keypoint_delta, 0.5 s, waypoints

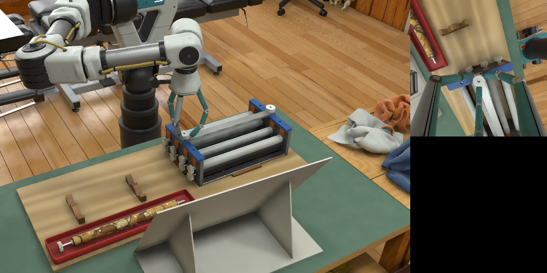R -25 832 1176, 0 100 0, 32 0 95, 33, tips 0 -23 199, 19 11 199, -19 12 199. Base. Camera 958, 2 58 81, 100 -4 0

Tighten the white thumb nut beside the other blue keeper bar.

R500500500559501512442501489t500499500i502501500m498500500 B500500500
